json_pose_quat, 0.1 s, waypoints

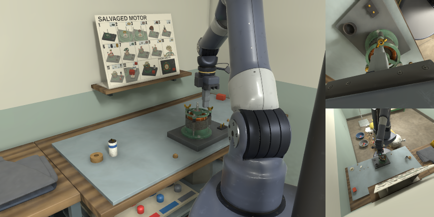R 325 -376 154, -1 0 -100, -78 62 1, 0. Base. Camera -24 585 514, 46 -82 -35, -87 -49 0
{"arm": {"position": [0.325, -0.376, 0.154], "rotation": [0.006, 0.434, -0.901, -0.005], "gripper": 0.000}, "base": [0.000, 0.000, 0.000]}

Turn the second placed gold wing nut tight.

{"arm": {"position": [0.329, -0.386, 0.154], "rotation": [0.002, 0.491, -0.871, -0.005]}}
